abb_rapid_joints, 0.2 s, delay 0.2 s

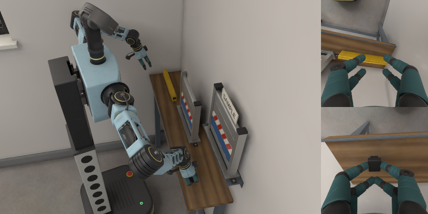R joints 77 94 -126 123 34 -41 -18, 332 -400 59, 33 -8 -94, 24 97 0, 20, tips 18 -18 130, 19 18 131, -19 5 126, -19 -5 126. L joints 72 98 -92 130 67 -58 -51, 391 377 192, 32 0 -95, -1 100 0, 38, tips 19 27 131, 19 -27 131, -19 -28 131, -19 27 131. Torso joints 761. Base. Camera -101 -1090 1309, 27 67 -69, 92 -38 -1
T_ROB_R: MoveAbsJ [76.8,93.6,-125.7,123.0,34.0,-40.9,-18.2], vmax, fine, tool0;
T_ROB_R: g_MoveTo 20.3;
T_ROB_R: Set_thumb [18.5,-18.1,129.8];
T_ROB_R: Set_index [18.6,18.4,130.8];
T_ROB_R: Set_middle [-18.6,5.2,126.2];
T_ROB_R: Set_ring [-18.6,-5.1,126.2];
T_ROB_L: MoveAbsJ [71.9,97.9,-91.5,129.6,67.0,-58.3,-51.4], vmax, fine, tool0;
T_ROB_L: g_MoveTo 37.9;
T_ROB_L: Set_thumb [18.8,27.0,130.7];
T_ROB_L: Set_index [18.6,-27.1,130.9];
T_ROB_L: Set_middle [-18.6,-27.8,130.9];
T_ROB_L: Set_ring [-18.6,27.3,130.9];
Set_torso [761.5];
Set_base [0.0,0.0,0.0];

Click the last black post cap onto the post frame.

T_ROB_R: MoveAbsJ [79.5,93.6,-115.5,136.6,42.0,-57.7,-18.1], vmax, fine, tool0;
T_ROB_R: g_MoveTo 5.6;
T_ROB_R: Set_thumb [18.5,1.9,121.8];
T_ROB_R: Set_index [18.6,-13.6,114.8];
T_ROB_R: Set_middle [-18.6,-11.9,116.3];
T_ROB_R: Set_ring [-18.6,10.8,117.2];
T_ROB_L: MoveAbsJ [71.7,97.6,-91.8,129.3,66.7,-58.0,-51.2], vmax, fine, tool0;
T_ROB_L: g_MoveTo 38.1;
T_ROB_L: Set_thumb [18.8,27.1,130.7];
T_ROB_L: Set_index [18.6,-27.0,130.8];
T_ROB_L: Set_middle [-18.6,-28.0,130.9];
Set_torso [763.9];
